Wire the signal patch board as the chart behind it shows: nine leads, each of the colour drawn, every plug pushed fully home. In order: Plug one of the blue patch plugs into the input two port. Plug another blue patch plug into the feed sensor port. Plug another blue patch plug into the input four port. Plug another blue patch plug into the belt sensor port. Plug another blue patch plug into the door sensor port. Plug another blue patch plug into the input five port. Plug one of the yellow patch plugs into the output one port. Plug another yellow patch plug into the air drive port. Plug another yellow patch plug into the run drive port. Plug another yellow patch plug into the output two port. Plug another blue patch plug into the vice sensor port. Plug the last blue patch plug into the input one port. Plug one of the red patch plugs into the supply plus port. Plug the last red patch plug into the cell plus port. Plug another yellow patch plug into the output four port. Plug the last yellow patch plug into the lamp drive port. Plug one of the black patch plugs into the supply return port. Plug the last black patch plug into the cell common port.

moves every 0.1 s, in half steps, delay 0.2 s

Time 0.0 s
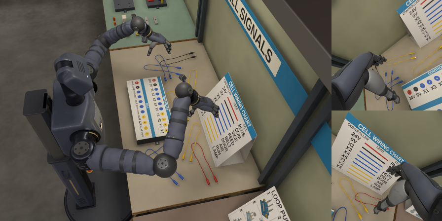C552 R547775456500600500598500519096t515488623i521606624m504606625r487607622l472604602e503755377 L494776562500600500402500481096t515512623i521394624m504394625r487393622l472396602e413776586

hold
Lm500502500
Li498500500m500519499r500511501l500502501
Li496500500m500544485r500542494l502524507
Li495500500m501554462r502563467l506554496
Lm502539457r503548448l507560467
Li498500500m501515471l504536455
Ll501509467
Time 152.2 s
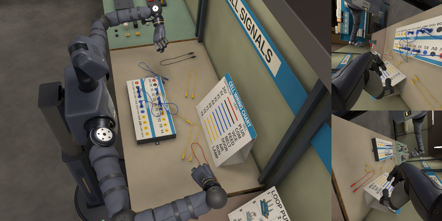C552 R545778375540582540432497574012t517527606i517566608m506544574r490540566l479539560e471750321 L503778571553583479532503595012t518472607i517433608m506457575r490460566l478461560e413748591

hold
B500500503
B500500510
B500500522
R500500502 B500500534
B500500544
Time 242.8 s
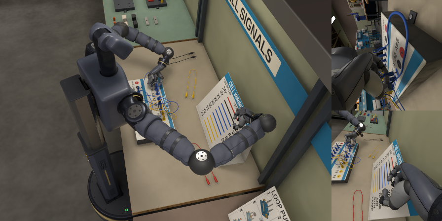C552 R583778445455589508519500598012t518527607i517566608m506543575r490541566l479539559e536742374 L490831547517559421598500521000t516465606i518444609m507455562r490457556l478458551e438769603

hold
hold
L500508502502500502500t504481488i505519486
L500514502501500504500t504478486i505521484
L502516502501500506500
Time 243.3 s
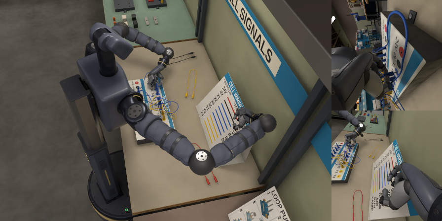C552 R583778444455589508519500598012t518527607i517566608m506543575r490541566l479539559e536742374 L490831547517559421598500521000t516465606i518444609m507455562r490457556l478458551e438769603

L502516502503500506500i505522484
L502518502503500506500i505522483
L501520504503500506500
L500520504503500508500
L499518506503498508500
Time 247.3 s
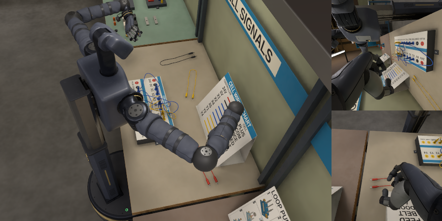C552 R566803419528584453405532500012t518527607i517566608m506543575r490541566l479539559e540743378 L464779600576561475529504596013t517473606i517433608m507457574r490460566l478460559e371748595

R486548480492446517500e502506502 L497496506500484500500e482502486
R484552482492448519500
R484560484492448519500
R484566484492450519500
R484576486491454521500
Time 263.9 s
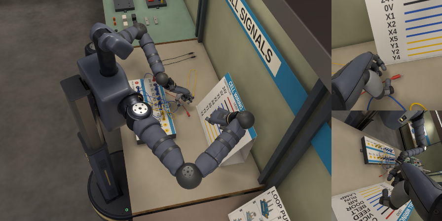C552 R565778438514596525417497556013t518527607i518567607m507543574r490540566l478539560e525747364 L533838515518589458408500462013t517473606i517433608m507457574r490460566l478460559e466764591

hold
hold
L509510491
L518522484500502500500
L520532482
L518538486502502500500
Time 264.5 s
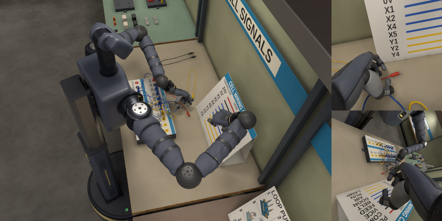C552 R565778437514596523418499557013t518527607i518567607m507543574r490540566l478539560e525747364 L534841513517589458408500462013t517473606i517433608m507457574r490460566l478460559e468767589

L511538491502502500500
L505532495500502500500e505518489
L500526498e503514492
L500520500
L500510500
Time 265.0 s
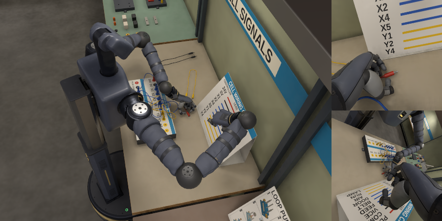C552 R565778437514596523418499557013t518527607i518567607m507543574r490540566l478539560e525747364 L537850511516589458407500464013t517473606i517433608m507457574r490460566l478460559e470773584

hold
Li500501500
hold
Lt500496500i500504500
Lt500495500i500505500
Li501505500
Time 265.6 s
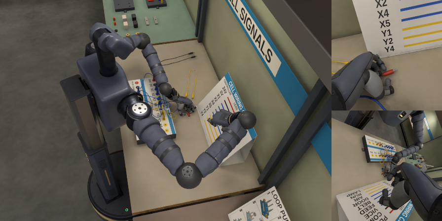C552 R565778437514596523418499557013t518527607i518567607m507543574r490540566l478539560e525747364 L537851511516589458407500464012t517472606i517434608m507457574r490460566l478460559e470773584

Li501505500
Li501505500
Lt499498501i500504501
Lt499497501i500504501
Lt499496500i500505500
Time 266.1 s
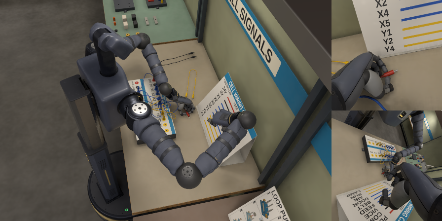C552 R565778437514596523418499557013t518527607i518567607m507543574r490540566l478539560e525747364 L537851510516589458407500464003t518468606i519442608m507457574r490460566l478460559e470773584

Lt500497498i500503498
Lt501490495i502509494m500500498r500499498l501500498
Lt502484491i503515490m500500497r500500497
Lt502483490i504516489m500500497r500500497l501500497
Lt502482490i503517489m500500497r500500497
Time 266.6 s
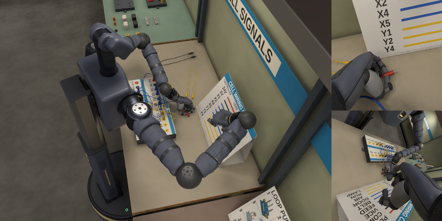C552 R565778437514596523418499557013t518527607i518567607m507543574r490540566l478539560e525747364 L537852511516589458407500464000t518465605i519444607m507457572r490459564l479460558e470773584

Lm500500497r500500497l501500498
Lm500500497r500500497l500500498
Lm500500497r500500497l500500498
hold
L500498500m500500497r500499497l500499498
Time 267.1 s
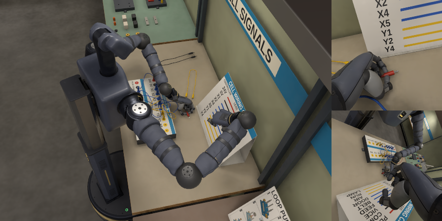C552 R565778437514596523418499557013t518527607i518567607m507543574r490540566l478539560e525747364 L537852511517589458407500464000t518465606i519444608m507457567r490460559l479460554e470773584

L498474502
L496442503t502485492i503515490m500499497l500499498e500460514
L489412507t501490495i502511494r500499498l500499498e497434524
L480398512500502498500t501494497i501508496m500499498e488422531
L472400517505516491500t501493496m500499499r499499499l500499499e471426537
L463412522508528483500t501491495i502510494r499498500e450434546
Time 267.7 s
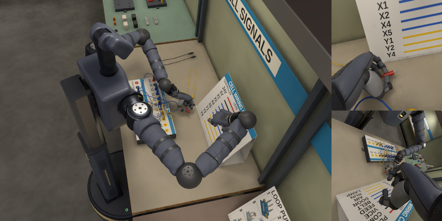C552 R566778437514596523418499557013t518527607i518567607m507543574r490540566l478539560e525747364 L536837512517589458407500464000t518465606i519444608m507456563r490459556l478459551e468761589

L459430525509536479500t501489494i502511493
L456448527511540477500t502488494i503512492
L456460527511540477500t502486493i502514491
L456468527511540477500t502484491i500515490
L456474527511540477500t502486493i503513492
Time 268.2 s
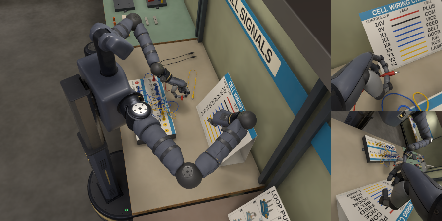C552 R565778437514596523418499557013t518527607i518567607m507543574r490540566l478539560e525747364 L525817518521589460402520493000t517465606i520445608m507455562r490457556l478458550e451748601

L456478527509540477500t502485492i503514491
L456482527509540475500i503515490
L456484527511542475500
L456488527511540477500
L458490527509540477500
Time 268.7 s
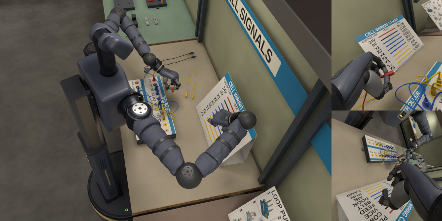C552 R565778437514596523418499557013t518527607i518567607m507543574r490540566l478539560e525747364 L514811526527588461414540531000t517465606i519445608m507455562r490457556l478458550e430746608

L458494527511540477500
L458494529511540477500
Re500498500 L458494527511540477500e446518499
L458498527511540477500e454522496
L456500527511540477500e464514496
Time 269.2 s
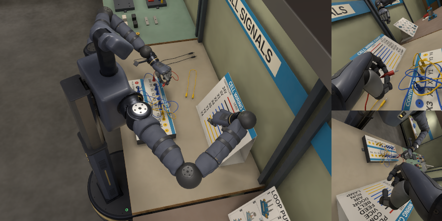C552 R565778437514596523418499557013t518527607i518567607m507543574r490540566l478539560e525747364 L502808533531586459443552564000t517465606i519445608m507455562r490457556l478458550e413749609

L458498527509540477500e472506497
L461500525509540477500
L461502525511542477500
L461502525511542477500
L461504525511540477500
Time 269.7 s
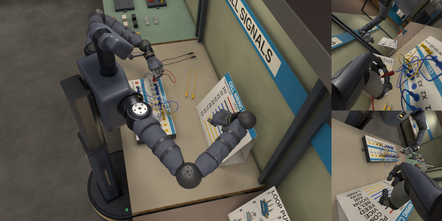C552 R565778437514596523418499557013t518527607i518567607m507543574r490540566l478539560e525747364 L491808540535582455484552584000t517465606i519445608m507455562r490457556l478458550e405751608

L461506525511540477500
L461506525511540475500
L463508526511540475500
L463510524511540477500
L463512524511540477500
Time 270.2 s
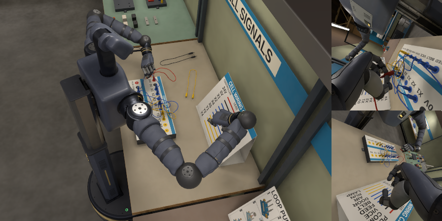C552 R565778437514596523418499557013t518527607i518567607m507543574r490540566l478539560e525747364 L479809548536579450528542587000t517465606i519445608m507455562r490457556l478458550e402751607

L465516524513540477500
L467518522513540477500
L467520522511542477500e504492502
L467526522511540477500
L469530520511540477500
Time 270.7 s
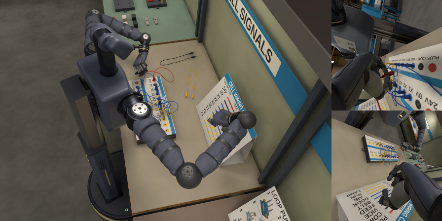C552 R565778437514596523418499557013t518527607i518567607m507543574r490540566l478539560e525748364 L469814554534577446566522572000t517465606i519445608m507455562r490457556l478458550e401751607

L474536517511538477500
L478540513510532481500
L485542508507518489500t503485491
L491540507502508496500
L496530503t503486493i503513492
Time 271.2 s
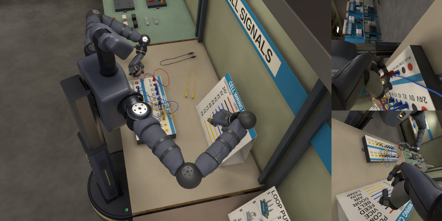C552 R565778437514596523418499557013t518527607i518567607m507543574r490540566l478539560e525748364 L462823559530575442588501547000t518465606i519445608m507455562r490457556l478458550e402752607

L498516502t502491496i502509495
L498508500t501494497i501506496
L500504500i501507496
hold
Lt501493497
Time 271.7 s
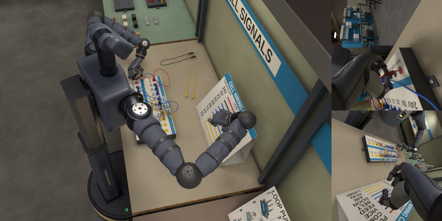C552 R565778437514596523418499557013t518527607i518567607m507543574r490540566l478539560e525748364 L461829560530575441589500545001t519465606i519444608m507455562r490457556l478458550e403754607

hold
hold
L500504500
L500508498
L500508496
L501504494
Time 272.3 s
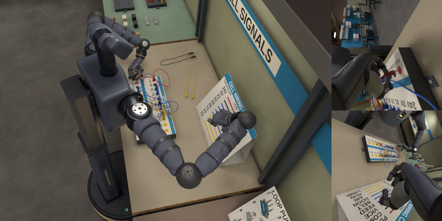C552 R565778437514596523418499557013t518527607i518567607m507543574r490540566l478539560e525748364 L461830560530575441589500545001t519465606i519445608m507455562r490457556l478458550e403754607

L501504494
L499504494
L499504494
L499504492
L499506492
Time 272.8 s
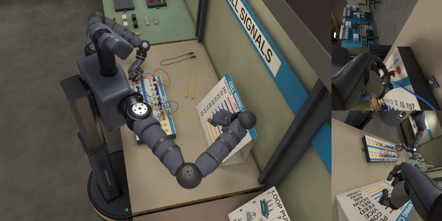C552 R565778437514596523418499557013t518527607i518567607m507543574r490540566l478539560e525748364 L461831558530576442589500545001t519465606i519445608m507455562r490457556l478458550e404755607

L499506492
L502504498
L503504504498500498500
L499502508489500493500
L495498509479498489500
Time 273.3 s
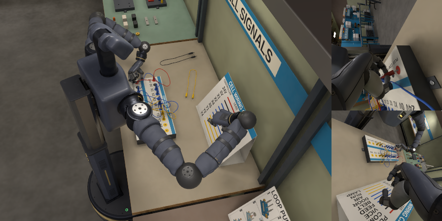C552 R565778437514596523418499557013t518527607i518567607m507543574r490540566l478539560e525748364 L461832557530575441589500545001t519465606i519445608m507455562r490457556l478458550e405755608

L493498509475498487500t501492496i502509494
L495498509475500487500t500493497i501508495
L493498509485500492500t501492496i502509494
L493500511t501490495i502510493
L493502511t501492496i502508494
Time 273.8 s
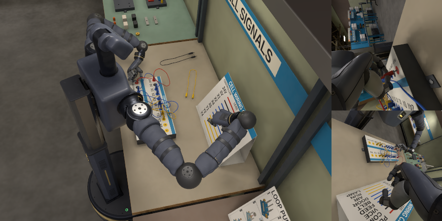C552 R565778437514596523418499557013t518527607i518567607m507543574r490540566l478539560e525748364 L460831559537559428589500546001t519465606i519445608m507455562r490457556l478458550e401757607

L493502511t501490495i501510493
L497504508t502488494i502512492
Lt502487493i503513491
L502504500t502485492i503515490
L502504500
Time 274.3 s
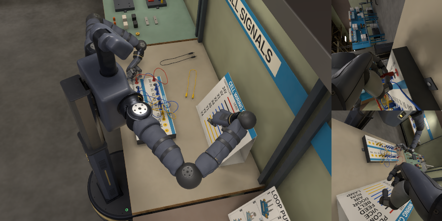C552 R565778437514596523418499557013t518527607i518567607m507543574r490540566l478539560e525748364 L459832561537559428589500546001t518465606i519444608m507455562r490457556l478458550e400757607

hold
hold
L500508502500500502500t503482490i504517488m500500501
L502514502500500504500t503480488i504519486
L502516502499500506500t504479487i505520485
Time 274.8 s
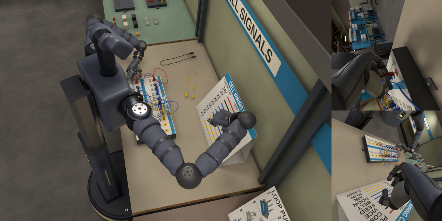C552 R565778437514596523418499557013t518527607i518567607m507543574r490540566l478539560e525748364 L459832561537559428589500546000t518465606i519444608m507455562r490457556l478458550e401757607

L502516502501500506500i505521485
L502518502501500506500e520502502
L502518502501500508500
L500516504499500508500
L500514504499500508500
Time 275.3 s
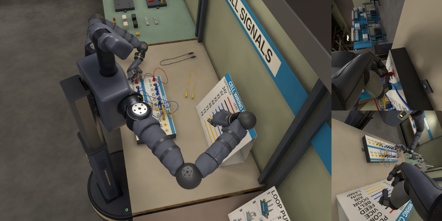C552 R565778436515596523418499557013t518527607i518567607m507543574r490540566l478539560e525747364 L459835561533561428589505545000t517465606i518444608m507455563r490457556l478458550e405758607

L500512504501500506500
L501514504501500504500
L499514506500500498500
L497516506501498492500t504479487
L499516506501498488500
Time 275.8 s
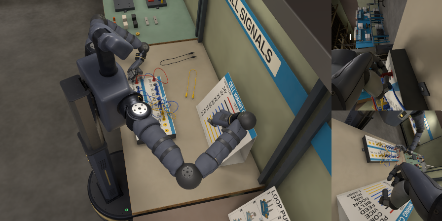C552 R565778436514596523418499557013t518527607i518567607m507543574r490540566l478539560e525747364 L459835561531562428589508545000t516464605i518443609m507455563r490457556l478458550e406758607

L501514504501500488500
L502514500500500496500
L500514500500500502500
L500510500
L498508498
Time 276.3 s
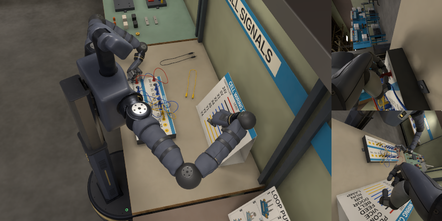C552 R565778436514596523418499557013t518527607i518567607m507543574r490540566l478539560e525747364 L459836561535560428589503545000t514464605i518443609m507455563r490457556l478458550e404758607

L498506498
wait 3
L500504500t503489495i503512493
L500500500t499500500i500501500
Lt500502500i500499500
L500496502t500503500i500497500
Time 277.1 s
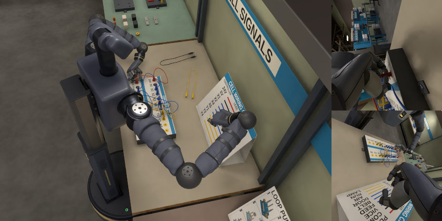C552 R565778437514596523418499557013t518527607i518567607m507543574r490540566l478539560e525747364 L459835561535560428589503545000t514464605i518443609m507455563r490457556l478458550e404758607

L499474506t500504501i499496499
L501448510t501507501i499490499m500501503r500501502l500501501
L513430512503508494500t502505501i499492499m500501507r501504504l501503503
L525424513504516486500t502503500m500502507r500501505l500502504
L535436510505528478500t502501500m500500506r500501503l500500505
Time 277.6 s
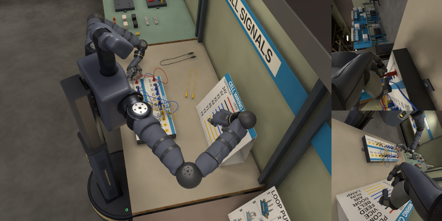C552 R565778437514596523418499557013t518527607i518567607m507543574r490540566l478539560e525747364 L459828563535560428589502545011t515471606i517435609m507456565r490458557l478459551e401755607

L539454507508538471500i500501500m500500504r500499504l501500505e535480508
L544468501510544465500l501501504
L545474497510544465500m500500502r500500503l501501503
L543478497508544465500
L545482497508542465500r500500502
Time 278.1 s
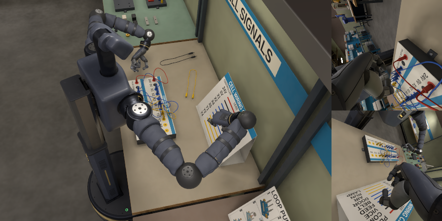C552 R565778437514596523418499557013t518527607i518567607m507543574r490540566l478539560e525748364 L469814565526558423596476514013t517473606i517434608m507456573r490459563l479461558e409751608

L547486496510542465500r500501501
L547490496510542465500r500501501
L545492493508542465500
L545492493508542465500
L545494493510542465500
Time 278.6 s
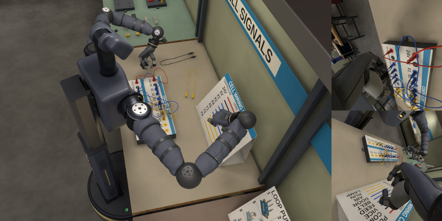C552 R565778437514596523418499557013t518527607i518567607m507543574r490540566l478539560e525748364 L481810564512558420580446474013t517473606i517434608m507456574r490460566l479461560e420749609

L545494493511542463500
L545496491511542463500e527490497
L547498492510542465500e527492497
L545500491510542465500e523494497
L543502491508542465500
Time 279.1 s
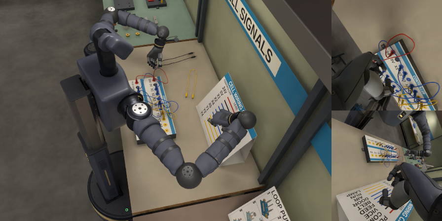C552 R565778437514596523418499557013t518527607i518567607m507543574r490540566l478539560e525747364 L494808562500563423541429442013t517473606i517434608m507456574r490460566l479461560e428747608

L543500491508542465500
L543502491510542465500
L543504491511542463500
L543506491509542463500
L543508491508542465500
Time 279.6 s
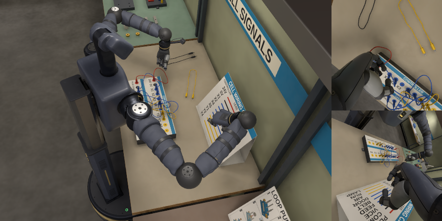C552 R565778437514596523418499557013t518527607i518567607m507543574r490540566l478539560e525747364 L506809560492571430490430430013t517473606i517434608m507456574r490460566l479461560e433748607

L541510491508540465500
L541512491511540463500
L541514491511542463500
L539516491508542465500e500514500
L539520493508542465500e502518498
